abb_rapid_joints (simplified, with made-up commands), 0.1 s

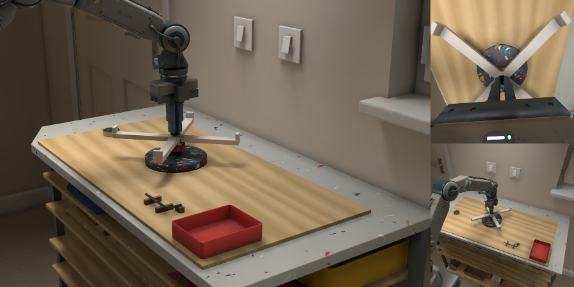R joints -2 45 -17 75 14 62 71, 671 -86 99, 0 0 -100, 100 3 0, 8. Torso joints 484. Camera -107 -1462 599, 52 79 -33, 84 -55 -1
MoveAbsJ [-1.8,45.4,-16.9,74.8,13.9,61.9,71.2], v10, fine, tool0;
g_MoveTo 7.9;
Set_torso [483.6];

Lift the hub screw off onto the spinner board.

MoveAbsJ [2.3,44.6,-10.0,74.9,8.4,60.8,44.5], v300, fine, tool0;
g_MoveTo 6.7;
